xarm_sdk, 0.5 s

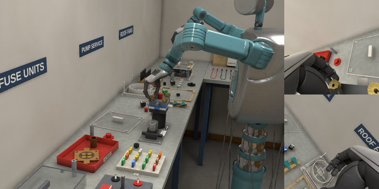R 472 -339 345, 1 0 -100, 97 26 0, 36, tips 14 21 124, 24 72 125, 6 73 125. L 518 198 180, -1 1 -100, -75 -66 0, 16, tips 16 -30 124, 24 -60 125, 6 -61 125. Base. Camera 190 1695 699, 23 -92 -32, -97 -26 4
right.set_servo_cartesian([472.4, -339.5, 345.0, 179.7, 0.1, 105.0])
right.set_gripper_position(320)
right.move_thumb(14.5, 21.5, 124.1)
right.move_index(23.8, 72.5, 125.1)
right.move_middle(6.3, 72.7, 125.3)
left.set_servo_cartesian([518.4, 198.3, 179.8, 179.9, 0.6, -48.8])
left.set_gripper_position(140)
left.move_thumb(15.7, -29.7, 124.2)
left.move_index(23.7, -59.9, 125.3)
left.move_middle(5.6, -61.3, 125.2)
base.move(0.0, 0.0, 0.0)

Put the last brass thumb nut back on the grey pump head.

right.set_servo_cartesian([473.0, -339.1, 345.0, 179.8, 0.2, 105.0])
right.set_gripper_position(319)
right.move_thumb(14.6, 21.2, 124.1)
right.move_middle(6.3, 72.8, 125.3)
left.set_servo_cartesian([517.2, 198.2, 177.7, 179.2, -0.1, -108.8])
left.set_gripper_position(11)
left.move_thumb(16.2, -44.3, 120.2)
left.move_index(22.7, -54.1, 123.5)
left.move_middle(5.5, -54.7, 122.7)
base.move(0.0, 0.1, 0.0)
